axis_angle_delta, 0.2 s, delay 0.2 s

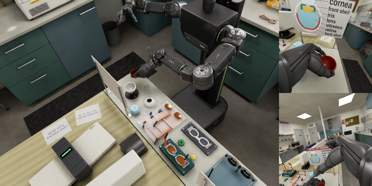R 439 -225 359, 34 84 -42, 90 -17 39, 81, tips 13 -10 103, 18 89 104, 3 90 105, -11 90 102, -24 88 86. L 523 -109 92, 28 -70 -66, -93 -38 0, 36, tips 13 -6 105, 13 -73 105, 5 -37 55, -8 -35 49, -18 -34 44. Base. Camera 924 672 1021, -28 -54 -79, -79 59 -13

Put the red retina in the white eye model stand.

right position: 0.0 0.0 0.0; rotation: -0.97 -0.25 0.03 0.1
left position: 6.7 5.0 3.2; rotation: 0.00 -0.04 1.00 7.0; gripper: 2.2; thumb: 0.0 -0.7 0.0; index: 0.0 0.7 0.0; middle: 0.0 0.0 0.0; ring: 0.0 0.1 0.0; little: 0.0 0.0 0.0
base: 0.0 0.0 0.0
